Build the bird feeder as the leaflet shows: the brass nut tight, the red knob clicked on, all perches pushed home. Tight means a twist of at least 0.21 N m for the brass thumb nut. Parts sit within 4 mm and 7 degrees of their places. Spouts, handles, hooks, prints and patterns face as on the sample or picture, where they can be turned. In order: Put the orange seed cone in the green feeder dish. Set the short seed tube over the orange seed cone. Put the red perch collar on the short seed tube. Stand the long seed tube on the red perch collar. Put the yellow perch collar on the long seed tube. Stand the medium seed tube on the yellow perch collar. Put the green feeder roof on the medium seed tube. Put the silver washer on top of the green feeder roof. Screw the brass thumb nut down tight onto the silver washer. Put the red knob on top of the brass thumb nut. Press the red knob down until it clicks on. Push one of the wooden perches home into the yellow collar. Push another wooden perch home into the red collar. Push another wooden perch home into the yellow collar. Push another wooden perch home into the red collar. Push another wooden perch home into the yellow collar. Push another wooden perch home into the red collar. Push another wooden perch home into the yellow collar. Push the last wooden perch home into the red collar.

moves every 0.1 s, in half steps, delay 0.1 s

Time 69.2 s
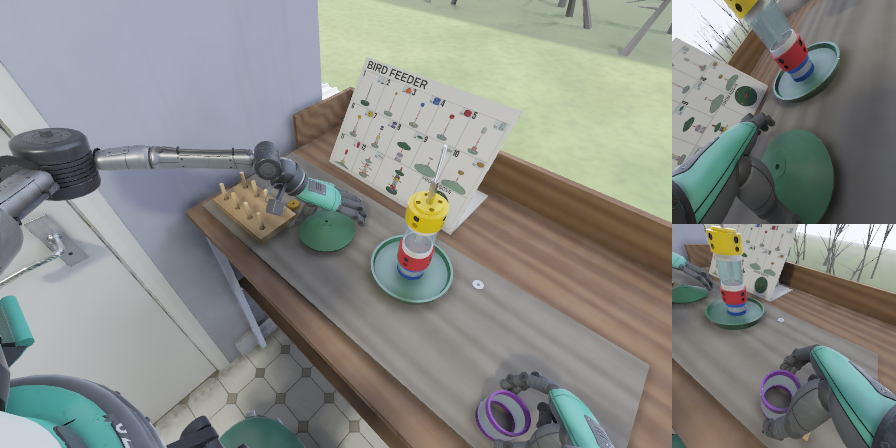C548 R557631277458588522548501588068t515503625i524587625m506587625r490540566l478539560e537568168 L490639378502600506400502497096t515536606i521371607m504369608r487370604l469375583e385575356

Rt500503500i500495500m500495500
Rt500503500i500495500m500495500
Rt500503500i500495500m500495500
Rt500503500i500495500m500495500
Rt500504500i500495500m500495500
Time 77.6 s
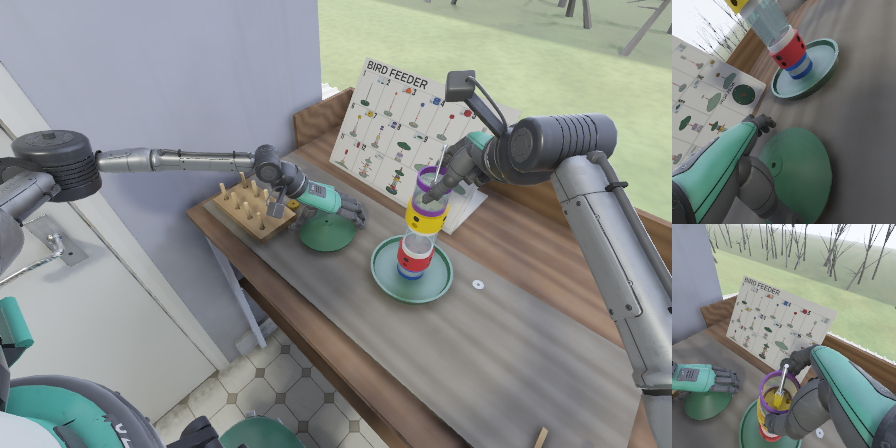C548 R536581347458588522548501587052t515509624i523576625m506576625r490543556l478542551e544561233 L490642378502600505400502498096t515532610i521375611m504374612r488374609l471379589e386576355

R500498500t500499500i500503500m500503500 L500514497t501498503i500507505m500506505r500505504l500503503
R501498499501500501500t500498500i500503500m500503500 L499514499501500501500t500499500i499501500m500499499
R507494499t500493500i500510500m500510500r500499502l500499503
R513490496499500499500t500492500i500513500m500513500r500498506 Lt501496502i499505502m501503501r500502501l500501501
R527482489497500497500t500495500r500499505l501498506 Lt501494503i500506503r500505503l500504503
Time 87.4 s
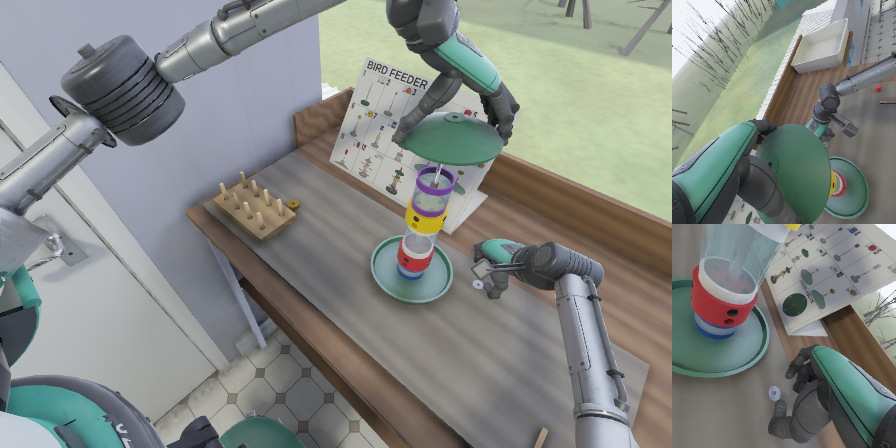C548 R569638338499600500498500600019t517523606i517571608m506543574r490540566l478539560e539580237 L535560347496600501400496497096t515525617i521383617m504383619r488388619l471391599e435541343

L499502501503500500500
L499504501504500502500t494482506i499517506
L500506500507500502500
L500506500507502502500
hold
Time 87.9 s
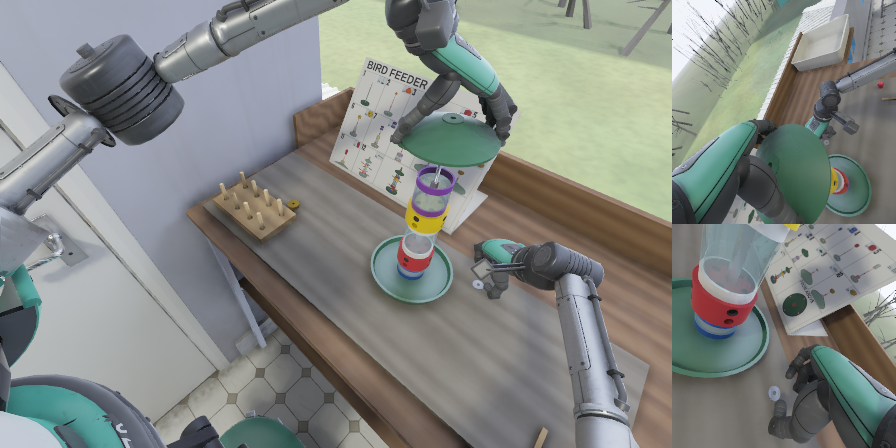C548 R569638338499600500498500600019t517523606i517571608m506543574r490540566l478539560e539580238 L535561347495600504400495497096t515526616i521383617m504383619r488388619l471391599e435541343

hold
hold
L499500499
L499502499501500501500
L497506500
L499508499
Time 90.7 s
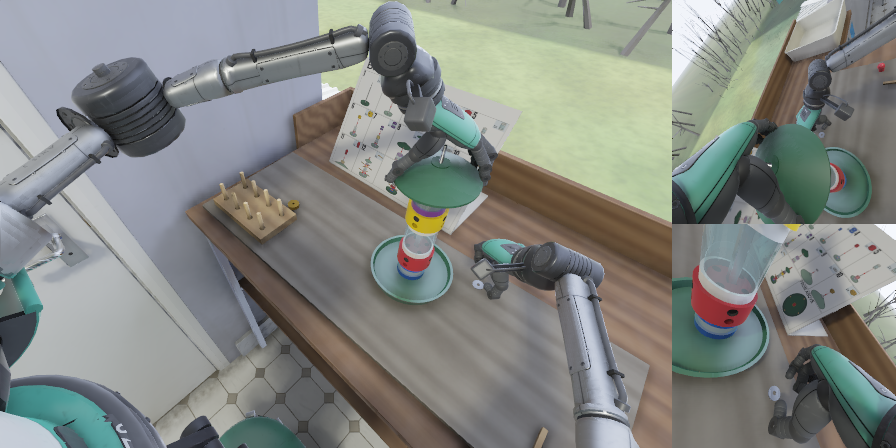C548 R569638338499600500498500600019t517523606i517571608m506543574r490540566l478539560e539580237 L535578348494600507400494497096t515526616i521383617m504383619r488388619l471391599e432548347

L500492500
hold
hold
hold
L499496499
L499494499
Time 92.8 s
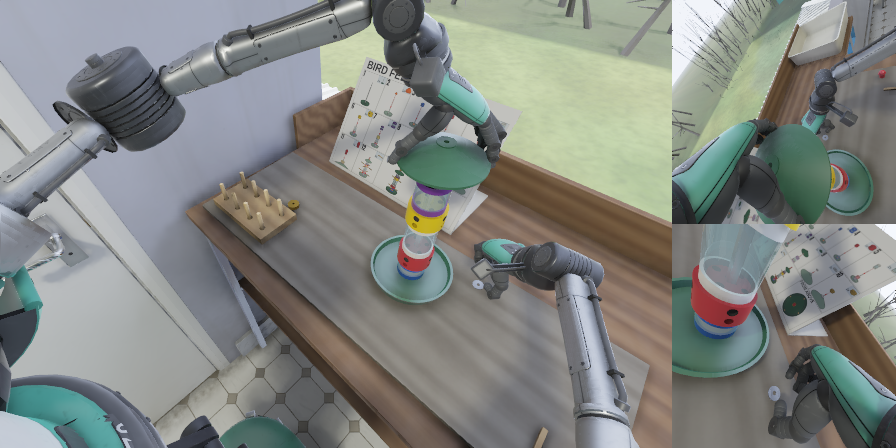C548 R569638338499600500498500600019t517523606i517571608m506543574r490540566l478539560e539580237 L535570348495600507400495497096t515526616i521383618m504383619r488389620l471391599e433544345

L500486500499500499500
L500486500
L500488500
L500488500
L500488500
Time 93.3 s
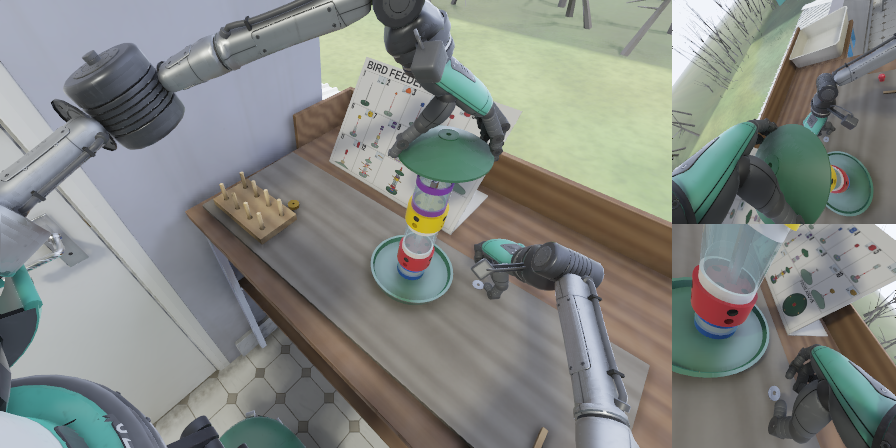C548 R569638338499600500498500600019t517523606i517571608m506543574r490540566l478539560e539580237 L535567348495600506400495497096t515526616i521383617m504383619r488388620l471391599e434543345

L499488499
L499488499
L499488501
L500486500
L500486500
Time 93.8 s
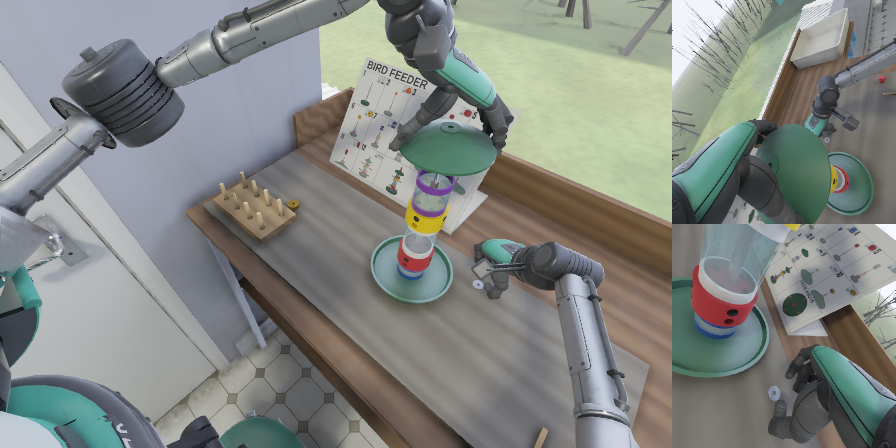C548 R569638338499600500498500600019t517523606i517571608m506543574r490540566l478539560e539580237 L535564348495600506400495497096t515526616i521383617m504383619r488388620l471391599e434542344

L499488499
L499494499
L499500499
L500506500
L500506500
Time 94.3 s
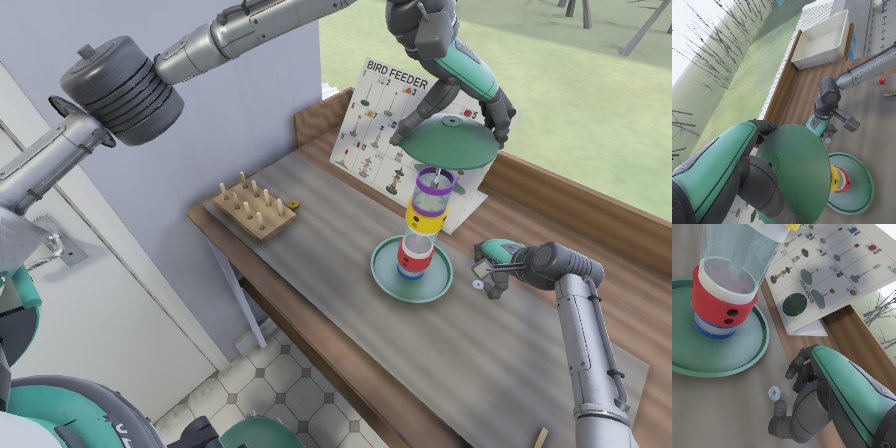C548 R569638338499600500498500600019t517523606i517571608m506543574r490540566l478539560e539580237 L535562348495600506400495497096t515526616i521383617m504383619r488388620l471391599e435541344

L500504500
L499500499499500499500
hold
hold
hold
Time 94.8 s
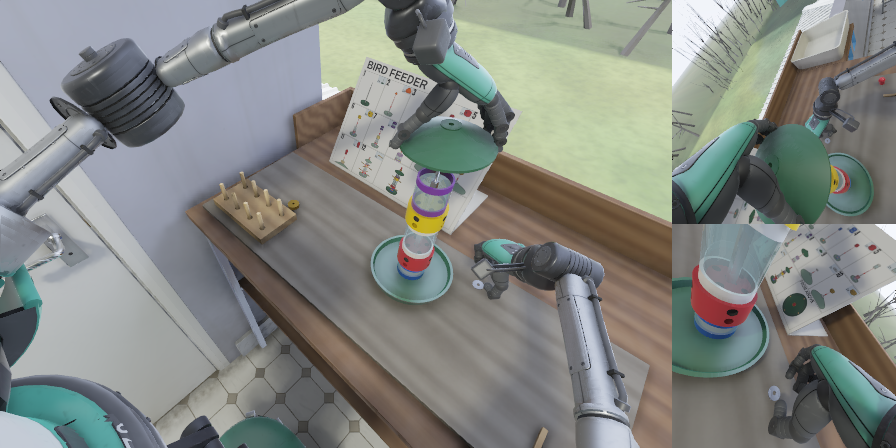C548 R569638338499600500498500600019t517523606i517571608m506543574r490540566l478539560e539580237 L535563348496600506400496498096t515526616i521383617m504383619r488388620l471391599e434542344

L500510500
L500522500
L499534501e494508508
L499542501
L499546501501502501500
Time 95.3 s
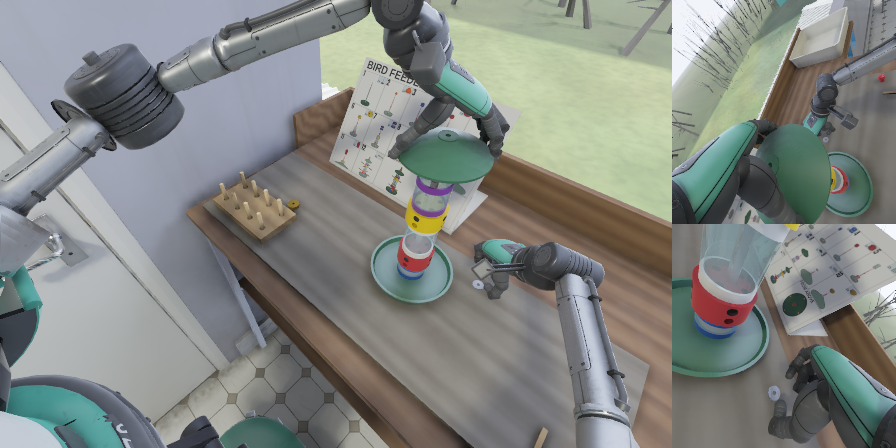C548 R570638338499600500498500600019t517523606i517571608m506543574r490540566l478539560e539580237 L535568348496600506400496497096t515526616i521383617m504383619r488388620l471391599e433544345

L500544500
L500534500
L499524499
L499514499
L500506500
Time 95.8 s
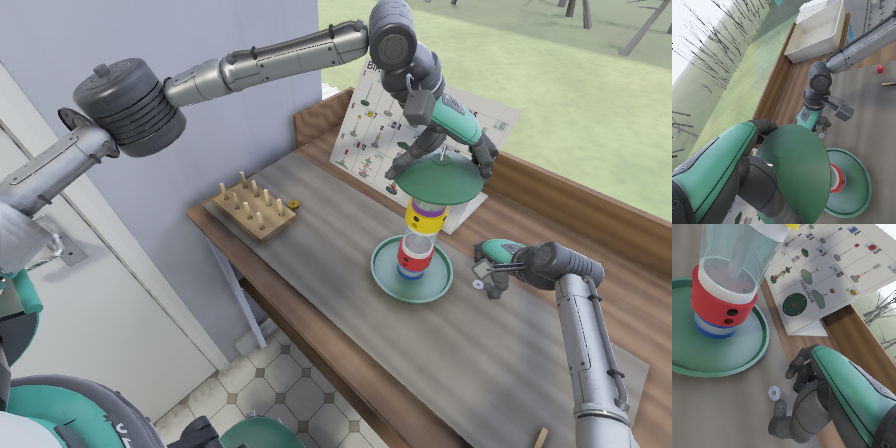C548 R569638338499600500498500600019t517523606i517571608m506543574r490540566l478539560e539580238 L535578348495600506400495498096t515526616i521383617m504383619r488388620l471391599e432548347

L500502500
hold
hold
L500500500497500500500t498490504i499509503m500505501r501504501
R500500500 L500500500494498500500t501500500i500500501m500500501r500500501
R501500501 L500498500494498500500t500501499i500499499m500499499r500499500l500499499
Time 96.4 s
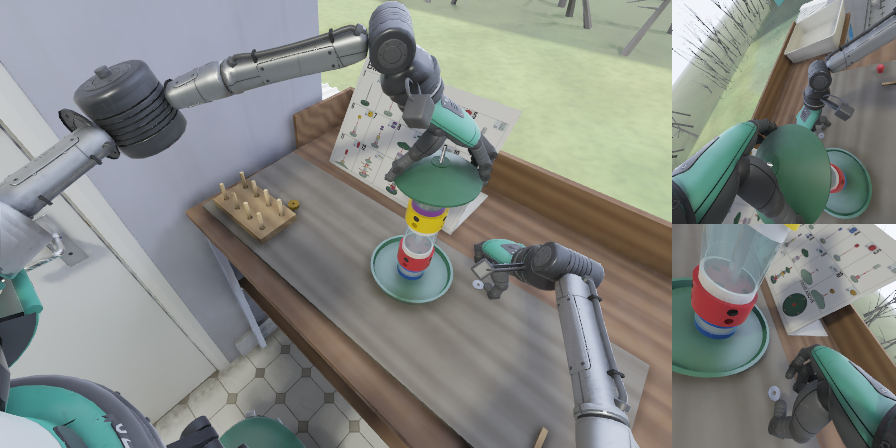C548 R569638338499600500498500600019t517523606i517571608m506543574r490540566l478539560e539580238 L535578348495600506400495498096t515526616i522383617m504383619r488388619l471391599e432549347

L500498500496500501500t499502499i500499499m500499499r500499499l500498498
L500498500497500500500t500502498i500499499m500499498r500499498l500497498
R501500501501502499500 L499496499497500500500t497503498i500498498m500497498r500497498l500497498
L499488499t498507492i500492493m500492493r500492494l499490491
R500500500500500500500 L499476499t499508491i499490492m500489491r500483486l498489489
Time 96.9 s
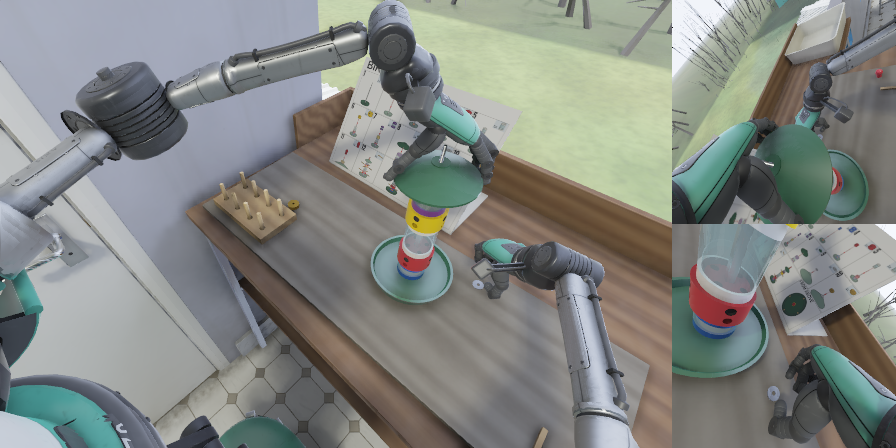C548 R570638338499600501499499600019t517523606i517571608m506543574r490540566l478539560e539580238 L535578348495600502400495498096t515529614i522380616m504380617r488385618l471388597e432549347

L500456500503500500500i499492493r500486488
L500440500506500500500t501502497r500492492l499494493
R499498499 L499434499t501500500m500499499r500498498
L499436499504500499500e506464486
L499450499
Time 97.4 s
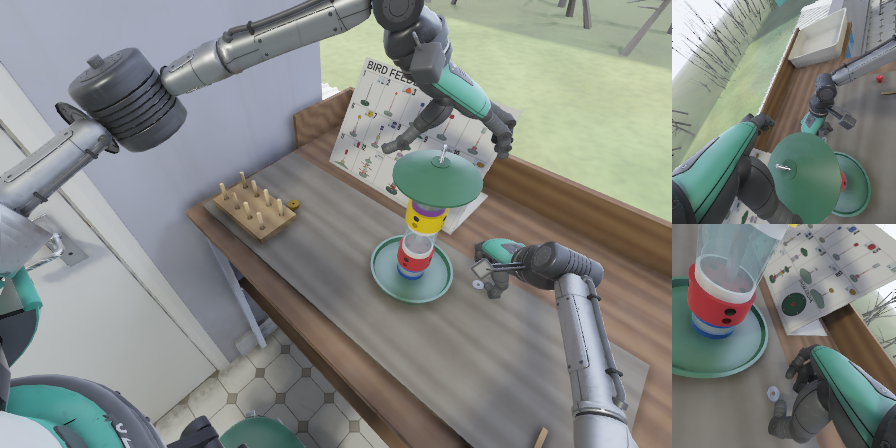C548 R570638338499600501499499600019t517523606i517571608m506543574r490540566l478539560e539580238 L535567348495600504400495498096t515537606i521371607m504369608r488370605l469375584e434544345

L499466499503500500500
L500486500
hold
hold
hold
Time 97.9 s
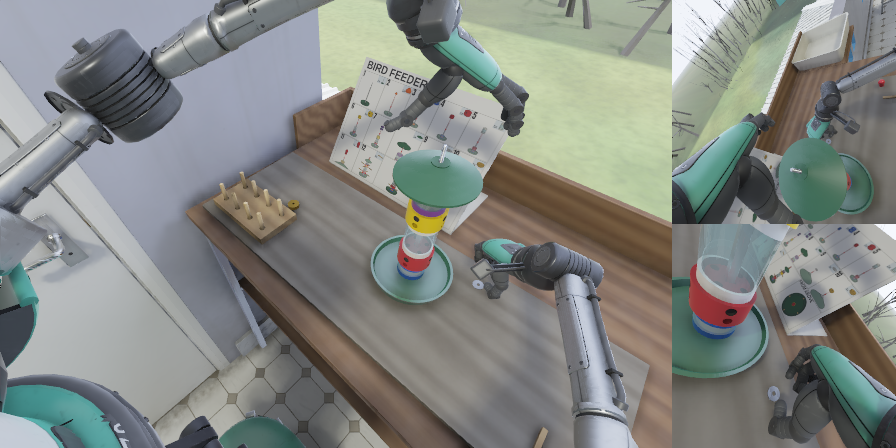C548 R570638338499600501499499600019t517523606i517571608m506543574r490540566l478539560e539580238 L535559348495600506400495498096t515537606i521371607m504369608r487369605l469375583e435539343

hold
Lt500498502i501503503m500501501r500501501
Lt501491508i502510510m501507506r499520508l501507508
Lt500483513i502516514m502515512r500567502l504540522
Lt501480514i502520514m502518514r502582477l508575508
Lt502484510i501516509m501518511r503565453l508576473
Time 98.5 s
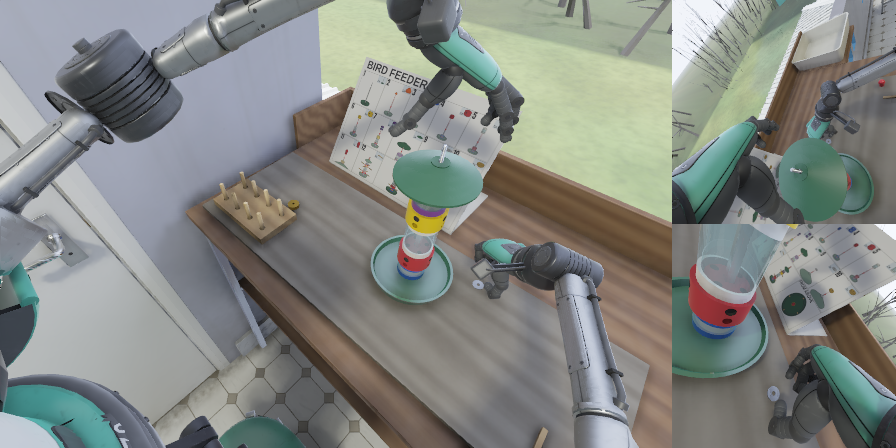C548 R570638338499600501499499600019t517523606i517571608m506543574r490540566l478539560e539580238 L535559348495600506400495498096t515525616i523381618m505379617r487414614l472398601e435539343

Lr502528459l505547458
Lt499496501r501507480l502514468
Lt498499500l500501487
Lr501500498l501500496
R500502500 Ll500499497
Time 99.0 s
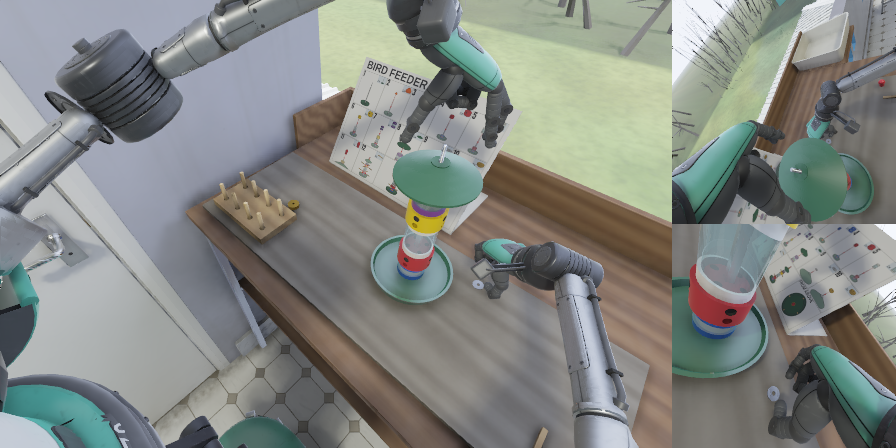C548 R570638338499600501499499600019t517523606i517571608m506543574r490540566l478539560e539580238 L535559348495600506400495498096t515512623i523395625m506394625r490460567l478462562e435539343

R500504500
R499508501 Ll501500499
R500510500 Ll501500500
R500512500
R500512500
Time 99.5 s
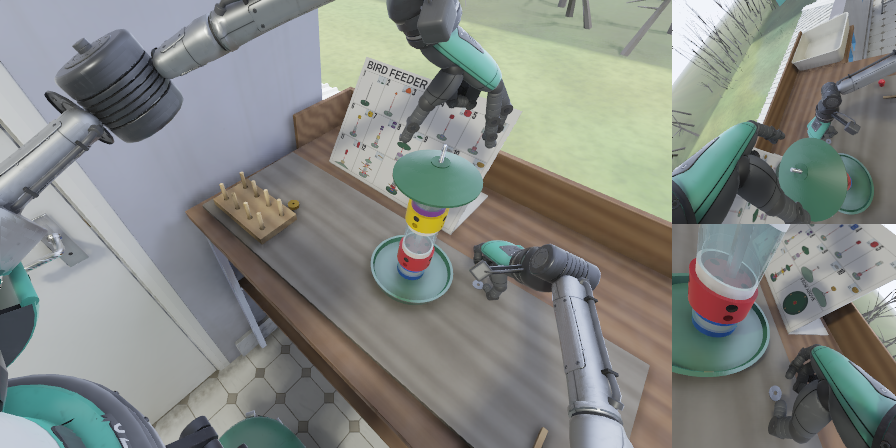C548 R570640338499600501499499600019t517523606i517571608m506543574r490540566l478539560e538581238 L535559348495600506400495498096t515513623i523395625m506394625r490460566l479461560e435539343

R499512499
R499510499
R500510500
R500510500
R500510500
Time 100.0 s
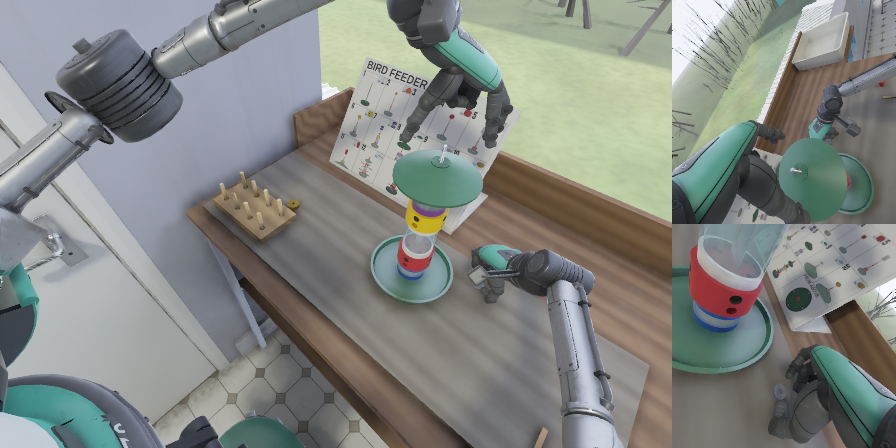C548 R570643338499600501499499600019t517523606i517571608m506543574r490540566l478539560e538582239 L535559348495600506400495498096t515513623i523395625m506394625r490460566l479461560e435539343

R500510500
R500512500
R500512500
R500498500
R499498499
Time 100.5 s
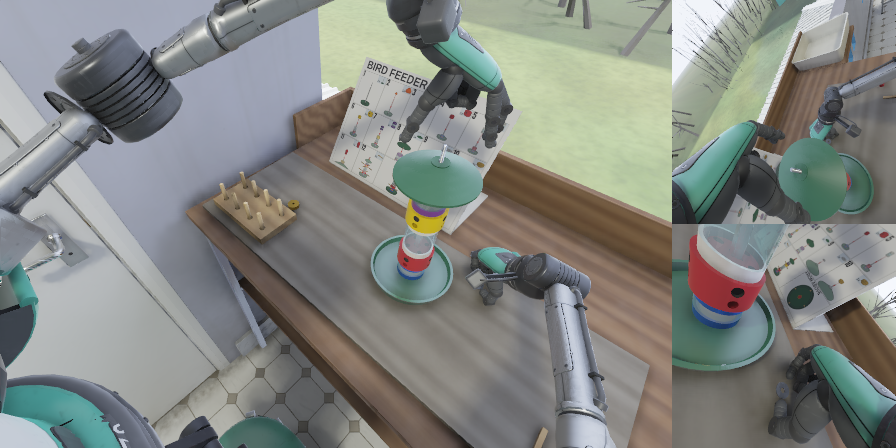C548 R570645338499600501499499600018t517523606i517570607m506543574r490540566l478539560e537583240 L535559348495600506400495498096t515513623i523395625m506394625r490460566l479461560e435539343

hold
hold
hold
hold
R500500500
Rt500502500i500498500
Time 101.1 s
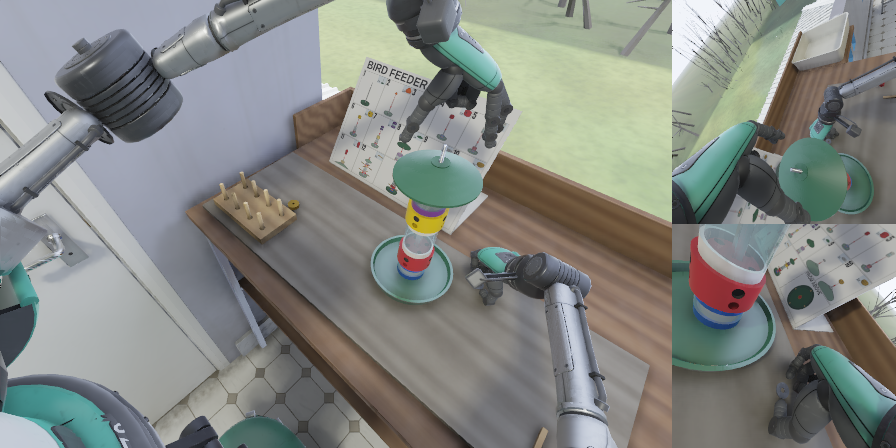C548 R570645338499600501499499600019t517523606i517571608m506543574r490540566l478539560e537583240 L535559348495600506400495498096t515513623i523395625m506394625r490460566l479461560e435539343

Rt501505500i501495500
hold
Ri501495500
Ri500495500
Rt500501500i500495500
Rt500502500i500495500
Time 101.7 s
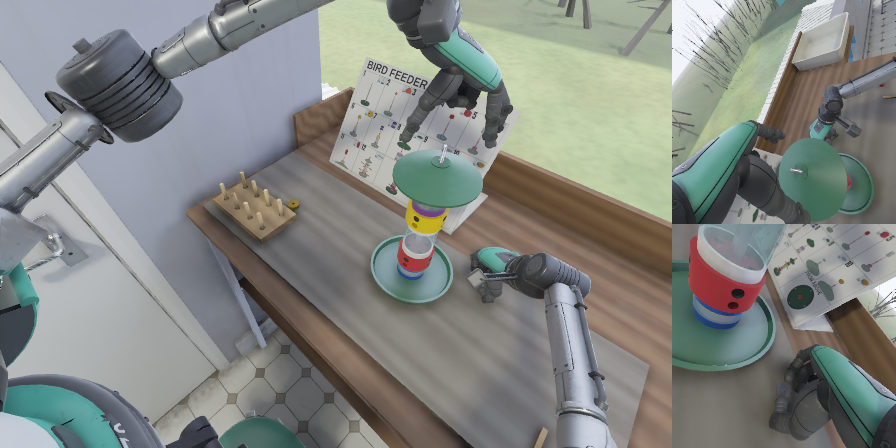C548 R570645338499600501499499600010t518528606i518564608m506543574r490540566l478539560e537583240 L535559348495600506400495498096t515513623i523395625m506394625r490460566l479461560e435539343

Rt500503500i501495500
Rt500504500i501495500
Rt500500499i500499499
R499502499t500503498i500497498m500500498r500500498l501500498
Rm500500497r500500497l501500497
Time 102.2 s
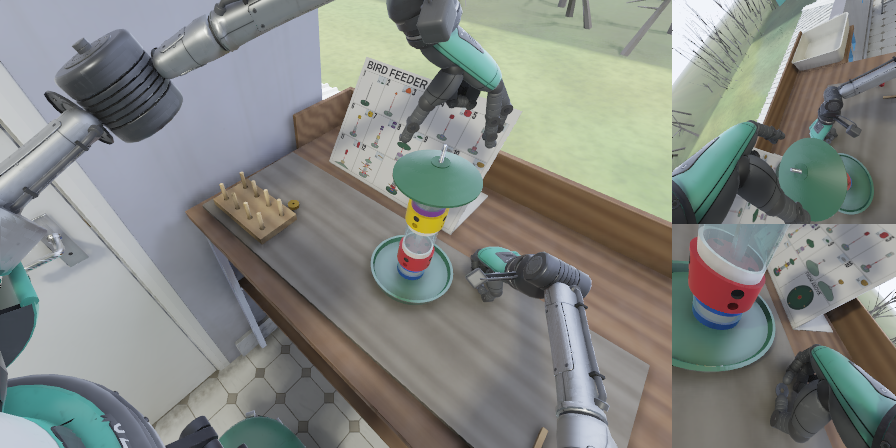C548 R570645338499600501499499600008t517529607i518561608m506543574r490540566l478539560e537583240 L535559348495600506400495498096t515513623i523395625m506394625r490460566l479461560e435539343

Rt501504498i501496498m500500497
Ri501495498m500500497r500500497l501500497
Rm500500497r500500497
Rm500500497l500500498
Rt500503498m500500497r500500497l500500498
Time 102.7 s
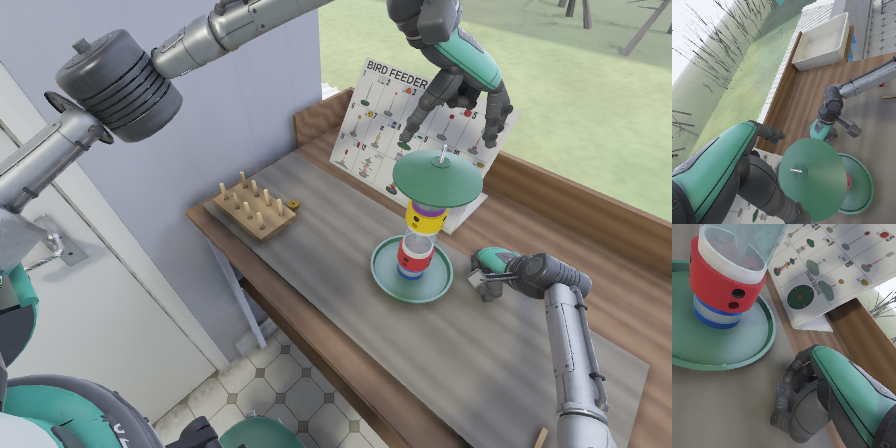C548 R570645338499600501499499600007t518531607i518562608m506543569r490540561l479539556e537583239 L535559348495600506400495498096t515513623i523395625m506394625r490460566l479461560e435539343

hold
Rm500500497r500501498l500501498
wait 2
R499498501m500501499r500501499l500501499
R499496501
R500490500
R500484500r499501499
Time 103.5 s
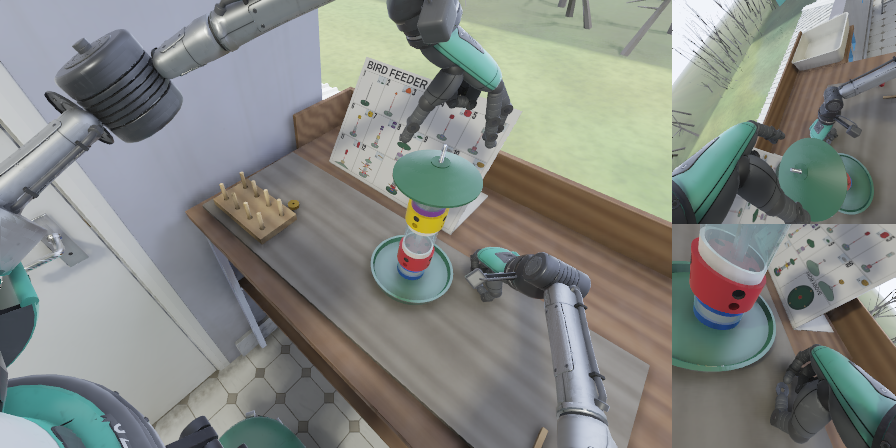C548 R569645338499600501499499600007t518531607i518562608m506544565r490541558l478541552e537583240 L535559348495600506400495498096t515513623i523395625m506394625r490460566l479461560e435539343

R500484500
R500488500
R501492499
hold
hold
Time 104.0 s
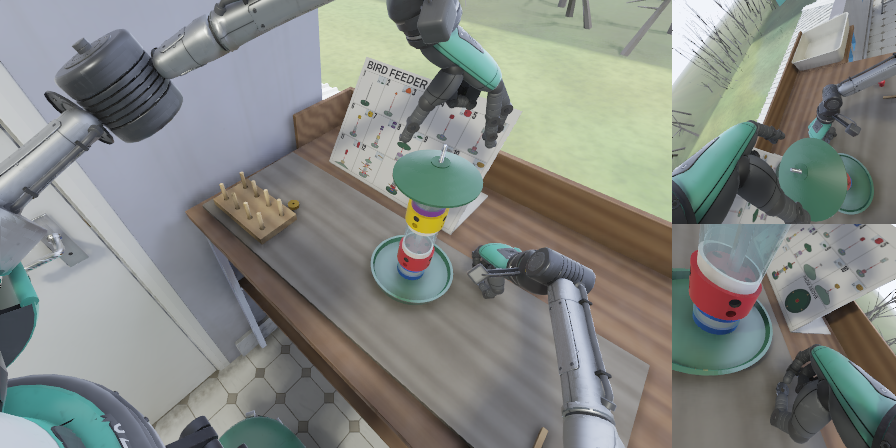C548 R570642338499600501499499600007t518531607i518562608m506544565r490542557l478541552e538582239 L535559348495600506400495498096t515513623i523395625m506394625r490460566l479461560e435539343

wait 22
R499488501 L490502507500502500500t500489502i500506501m500506500
R498472504 L478504517500504500500t500483502i500511501m500512500
R497448508 L460508534499506499500t500483501i500511500m500512500
R494428511 L444514548499510499500t500488500m500512500
R494408514 L429522559497512500500t500489500i500506499m500512500
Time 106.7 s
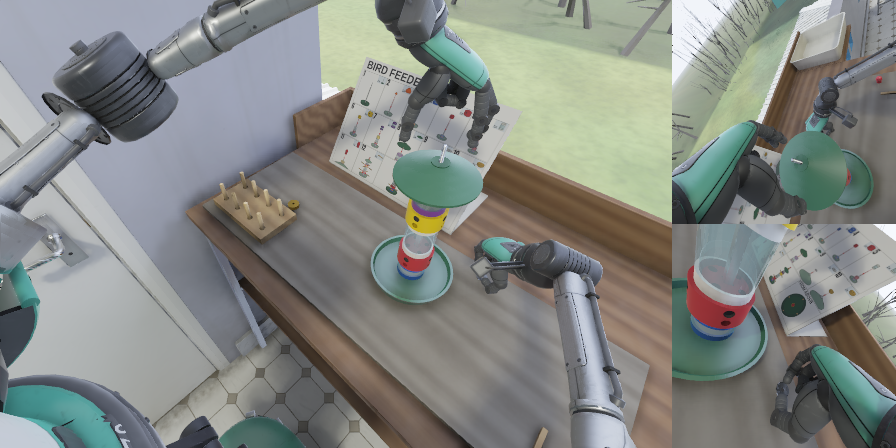C548 R570636339499600501499499600007t518531607i518562608m506544565r490542557l478541552e539580239 L531560351495600506400495500077t515498625i523407627m506404625r490460566l479461560e431541346

R492396515 L422530563497512500500i500510500m500512500
R491392514e505448509 L421540564497514500500t500493500i500502500m500501500e426530532
R488392511 L424548562497514500500t501484498i500505500m500503499r500500498l500500498
R485392508 L427556556497514500500t500499500m501503500r499500500l500500499
R483394505 L431564552497514500500t500503500i500504500l500500501
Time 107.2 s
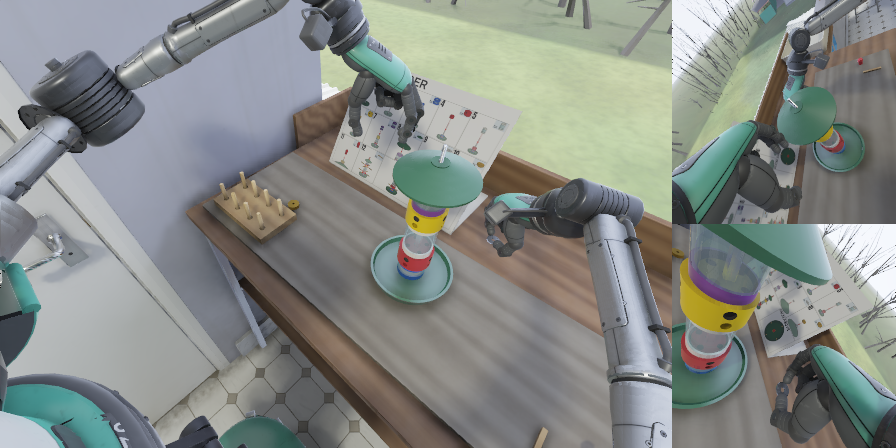C548 R567610343500600501499499600007t518531607i518562608m506544565r490542557l478541552e540568240 L512569367497600504401497512055t515484624i523414626m506415625r490460566l479461560e413549355

R480394505 L434572549497514500500t500504501i500501500m500501501r500500501l500500501
R477394505 L437578547499514499500t500504500i500503500m500501500
R470398503e494450508 L439582542499514499500
R465400500e494450508 L440586541499514501500
R458404498e493454504 L442588540499514501500e460530498
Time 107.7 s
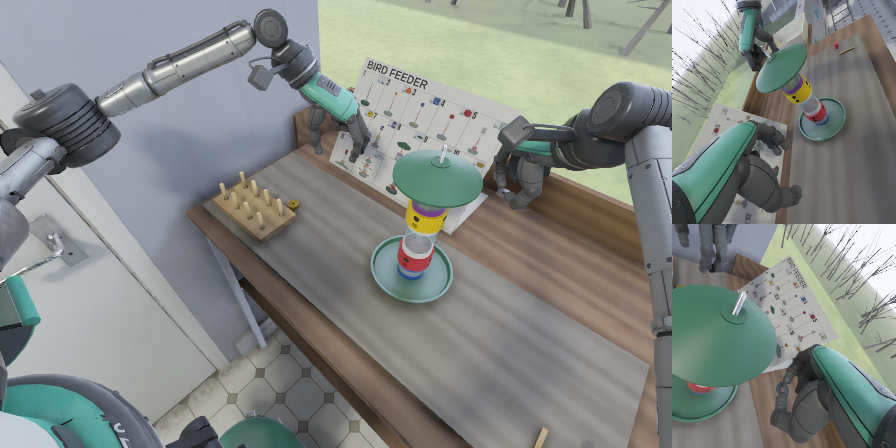C548 R562582344500600501499499600007t518531607i518562608m506544565r490542557l478541552e540556243 L494589380499600503403498525052t515486624i523419626m506419625r490460566l478461560e397561358

R449412498e491458505 L446590539497514500500e468528497
R438428503e493466504 L447590537499514499500e473528497
R427448507e491476505 L449592536499514499500e480530496
R427472512e493486507 L449590539497514500500
R434492514e494494511 L450590537497514500500
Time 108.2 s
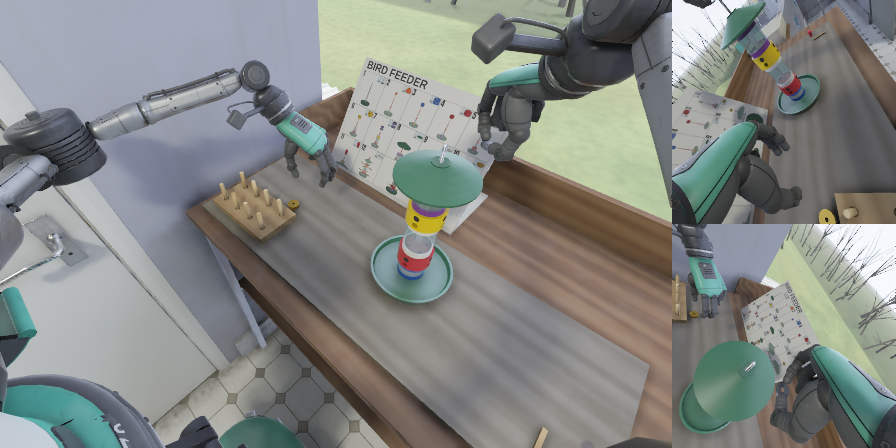C548 R547562344500600501499499600007t518531607i518562608m506544565r490542557l478541552e538546244 L480613390499600502407499537052t515487624i523420626m506419625r490460566l479461560e389569357

R451506512500500503500e497502508 L456584535499514499500
R468508510 L460572531500512500500
R486506505 L472550523500508500500
L484532512500504500500
R499500499t499502499i501494497 L491514505
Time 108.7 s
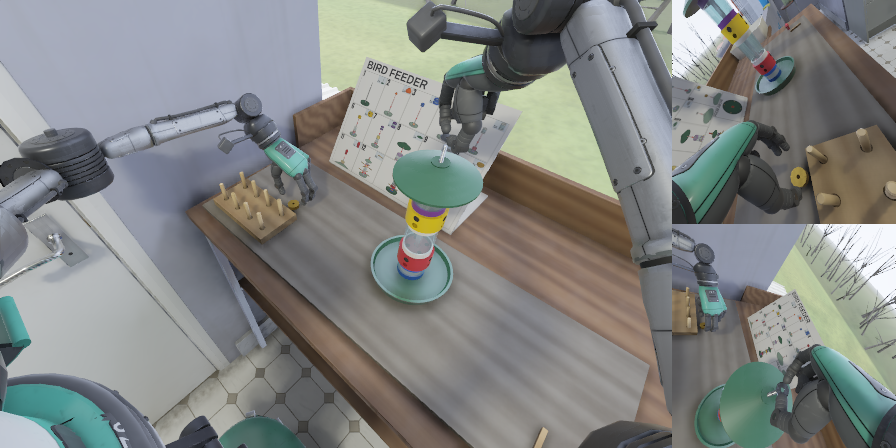C548 R536562347499600500499500600007t518531607i518562608m506544565r490542557l478541552e537546245 L468633399500600500412500547052t515487624i523420626m506419625r490460566l479461560e390575356

hold
hold
hold
hold
hold
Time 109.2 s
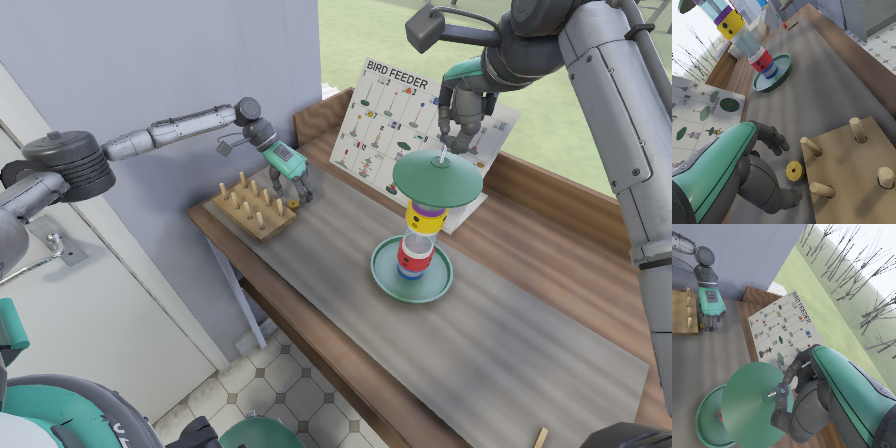C548 R535562347499600500499500600007t517530607i518561608m506544565r490542557l478541552e537546245 L467635399500600500412500548052t515487624i523420626m506419625r490460566l479461560e390576356

R501498499
hold
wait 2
R500502500
R500504500497500500500
R500506500496500498500
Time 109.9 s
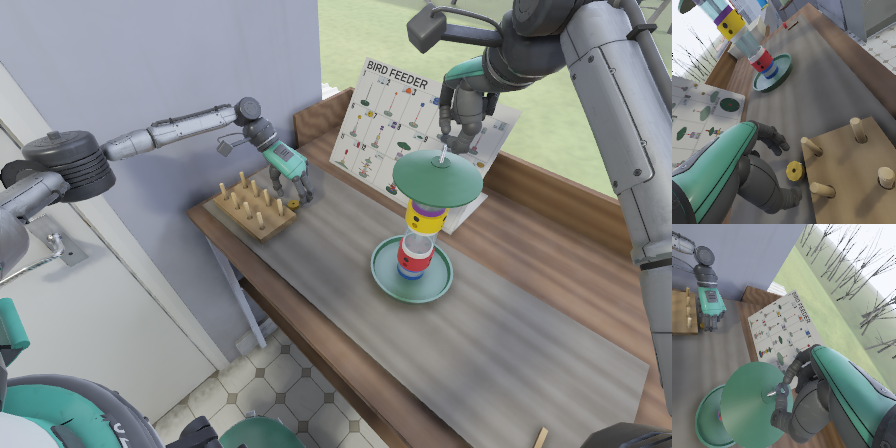C548 R536562347499600500499500600007t517530607i518561608m506544565r490542557l478541552e537546245 L467635399500600500412500548052t515487624i523420626m506419625r490460566l479461560e390576356

R497508500494498500500
R497510500
R499510501497500500500
R500510500
R500510500
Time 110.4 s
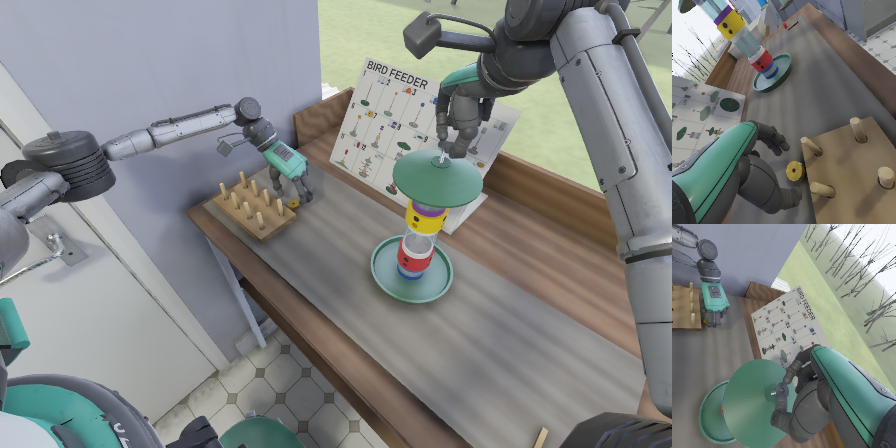C548 R535565347499600497498503600007t517530607i518561608m506544565r490542557l478541552e536547247 L467635399500600500412500548052t515487624i523420626m506419625r490460566l479461560e390576356

R501510499
R501510499
R499512499
R499512499
R500512500
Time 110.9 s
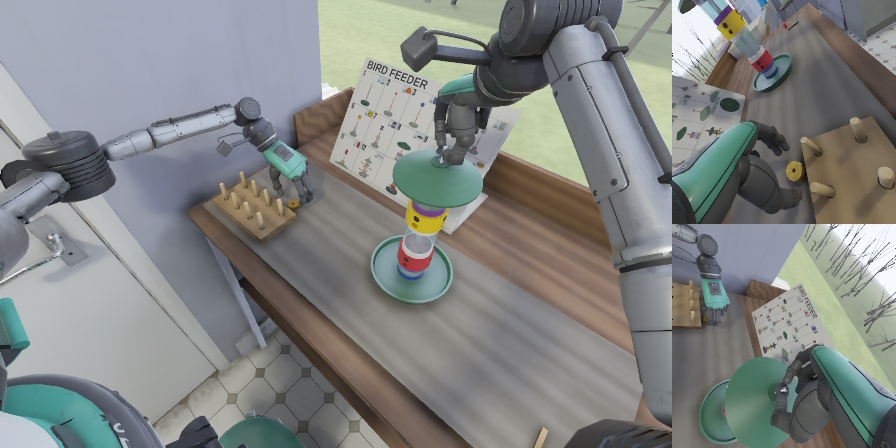C548 R535568347499600497498503600007t517530607i518561608m506544565r490542557l478541552e537548246 L467635399500600500412500548052t515487624i523420626m506419625r490460566l479461560e390576356

R501510499
R499510499i501495498
R499510499t500503498
R499510499
R500508500
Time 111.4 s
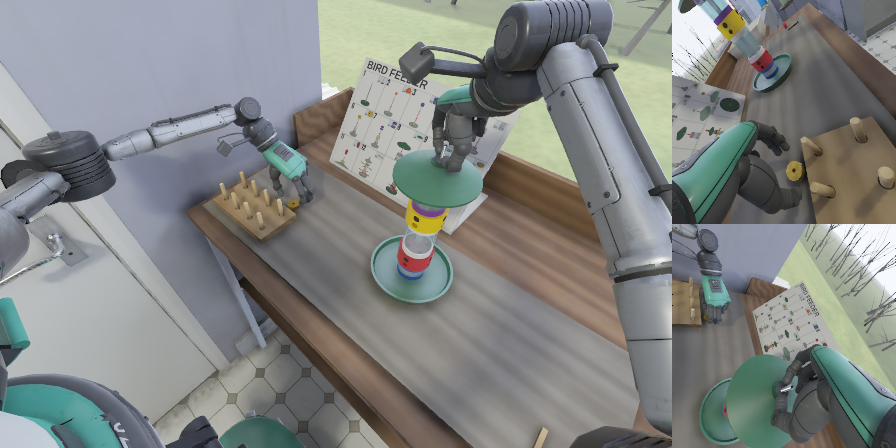C548 R535571347499600497498503600007t517530607i518561608m506544565r490542557l478541552e537550246 L467635399500600500412500548052t515487624i523420626m506419625r490460566l479461560e390576356

hold
R499502499
hold
R500500500
hold
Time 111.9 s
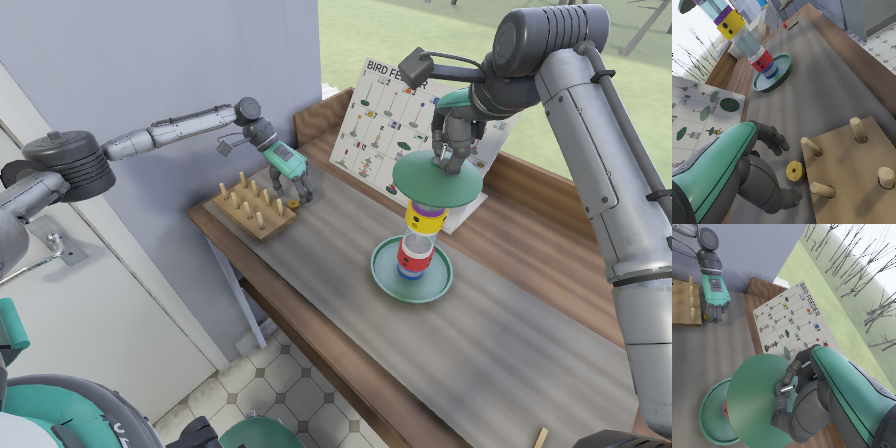C548 R535571347499600497498503600007t517530607i518561608m506544565r490542557l478541552e538550245 L467635399500600500412500548052t515487624i523420626m506419625r490460566l479461560e390576356

hold
hold
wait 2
L500502500t500499500
R500500500500500503500t500502499i500498499 L500512500t500495500i500505500m500505500
Rt500499500i500501500 L501524501
